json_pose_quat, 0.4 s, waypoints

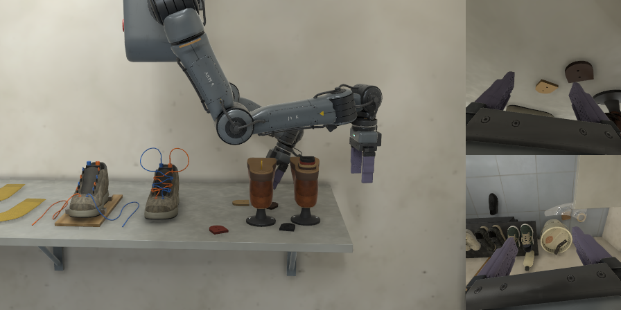R 541 -183 254, 0 0 -100, 0 100 0, 94. L 370 420 70, -46 -12 -88, 24 -97 0, 94. Base. Camera 54 -1762 672, 8 97 -22, 100 -8 0
{"right": {"position": [0.541, -0.183, 0.254], "rotation": [0.000, 0.000, 1.000, 0.000], "gripper": 0.094}, "left": {"position": [0.370, 0.420, 0.070], "rotation": [0.032, 0.963, 0.116, -0.240], "gripper": 0.094}, "base": [0.000, 0.000, 0.000]}

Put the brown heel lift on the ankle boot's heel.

{"left": {"position": [0.353, 0.397, 0.042], "rotation": [0.050, 0.947, 0.189, -0.255]}}
